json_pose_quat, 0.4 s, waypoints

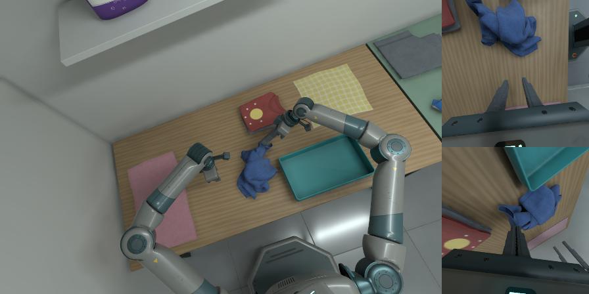R 704 -99 103, 1 67 -74, -71 53 47, 2. L 612 162 164, 0 0 -100, -100 1 0, 38. Base. Camera 261 29 1207, 41 6 -91, -30 -93 -20
{"right": {"position": [0.704, -0.099, 0.103], "rotation": [0.143, -0.354, 0.863, 0.330], "gripper": 0.002}, "left": {"position": [0.612, 0.162, 0.164], "rotation": [0.002, 0.703, -0.711, 0.000], "gripper": 0.038}, "base": [0.000, 0.000, 0.000]}

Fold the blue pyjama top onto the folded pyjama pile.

{"right": {"rotation": [0.142, -0.351, 0.864, 0.332], "gripper": 0.000}, "left": {"position": [0.612, 0.159, 0.163], "gripper": 0.041}}
